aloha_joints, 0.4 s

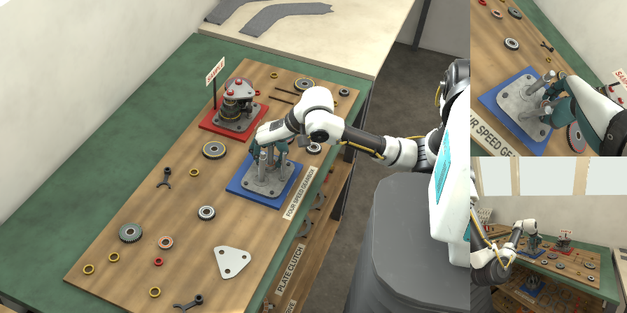R joints -3 21 124 15 -80 11, 415 -295 55, 0 -1 -100, 100 2 0, 27, tips 16 23 124, 25 63 126, 6 67 125, -10 42 56, -22 42 51. Torso joints 320. Camera 298 713 1074, 14 -70 -70, -98 -21 1
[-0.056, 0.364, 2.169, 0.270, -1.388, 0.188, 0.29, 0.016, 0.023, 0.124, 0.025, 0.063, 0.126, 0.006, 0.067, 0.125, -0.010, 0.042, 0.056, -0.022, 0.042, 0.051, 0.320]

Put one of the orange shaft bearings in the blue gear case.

[-0.053, 0.361, 2.166, 0.269, -1.388, 0.185, 0.39, 0.015, 0.016, 0.124, 0.025, 0.069, 0.125, 0.006, 0.072, 0.124, -0.010, 0.042, 0.057, -0.021, 0.041, 0.052, 0.320]
